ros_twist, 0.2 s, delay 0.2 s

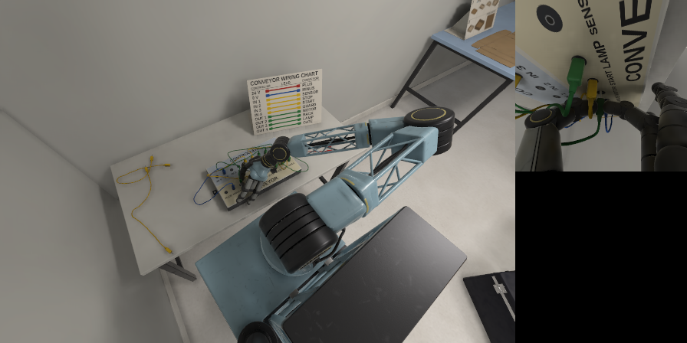R 445 -82 68, 28 57 -77, -90 43 -1, 7, tips 0 -17 158, 30 95 176, 0 13 159, -30 95 176. Base. Head -37 58. Camera -5 161 970, 43 -32 -85, -60 -80 0

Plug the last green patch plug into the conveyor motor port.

twist: {linear: {x: 0.001, y: 0.002, z: -0.006}, angular: {x: 0.00, y: 0.00, z: 0.00}}
gripper: {position: 0.000}
thumb: {thumb_x: 0.000, thumb_y: 0.000, thumb_z: 0.000}
index: {index_x: 0.000, index_y: 0.000, index_z: 0.000}
middle: {middle_x: 0.000, middle_y: 0.000, middle_z: 0.000}
ring: {ring_x: 0.000, ring_y: 0.000, ring_z: 0.000}
cmd_vel: {linear: {x: 0.000, y: 0.000}, angular: {z: 0.00}}
head: {pan: 0.00, tilt: 0.00}
